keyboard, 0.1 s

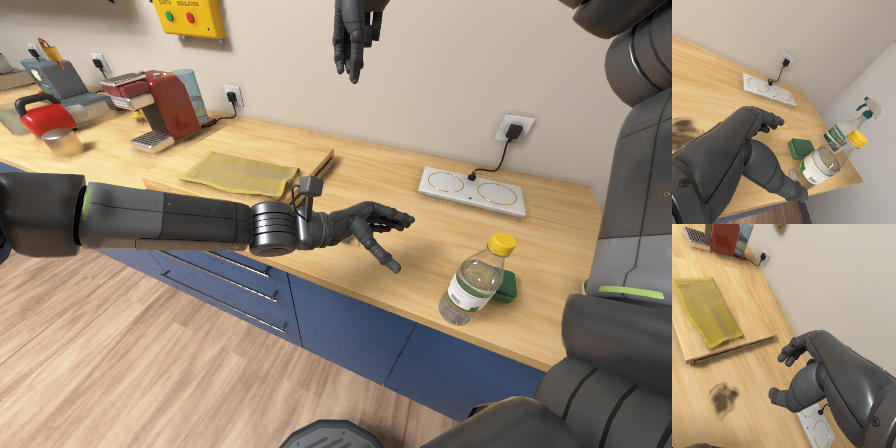R 24 108 485, 0 100 0, -23 0 97, 42, tips 15 18 124, 23 75 126, 7 75 125, -10 40 66, -21 39 60. L 119 330 299, 87 36 -33, -36 0 -93, 96, tips 15 12 123, 21 -104 125, 4 -106 126, -12 -107 122, -28 -103 103. Head -22 42. Camera 480, 1 70 72, 100 -1 0

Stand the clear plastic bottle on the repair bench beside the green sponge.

esc
